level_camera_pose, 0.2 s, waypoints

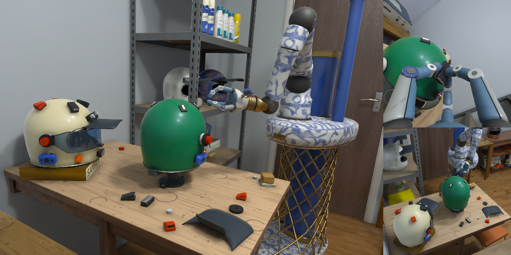R 69 100 995, -97 -7 -23, -16 -49 86, 16, tips 0 -22 145, 4 2 139, -17 12 146. Base. Camera 429, 1 21 98, 100 -5 0
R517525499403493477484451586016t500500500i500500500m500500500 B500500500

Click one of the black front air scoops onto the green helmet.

R513523501404489474483451586001t500513494i499499499m512483491
